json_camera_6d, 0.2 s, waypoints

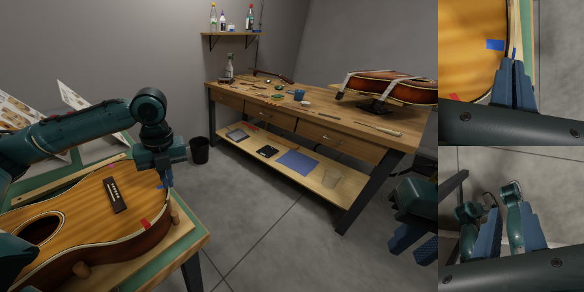R 302 166 267, 1 83 56, 88 26 -39, 22. L -135 96 444, 0 84 55, 93 -20 30, 2. Base. Camera 452, 0 -83 -56
{"right": {"position": [0.302, 0.166, 0.267], "rotation": [0.473, -0.500, 0.726, 0.881, 0.262, -0.394], "gripper": 0.022}, "left": {"position": [-0.135, 0.096, 0.444], "rotation": [-0.355, -0.511, 0.783, 0.935, -0.196, 0.296], "gripper": 0.002}, "base": [0.000, 0.000, 0.000]}

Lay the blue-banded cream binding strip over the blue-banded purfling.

{"right": {"position": [0.302, 0.166, 0.267], "rotation": [0.473, -0.500, 0.726, 0.881, 0.262, -0.394], "gripper": 0.022}, "left": {"position": [-0.136, 0.102, 0.448], "rotation": [-0.350, -0.512, 0.784, 0.937, -0.194, 0.292], "gripper": 0.000}, "base": [0.000, 0.000, 0.000]}
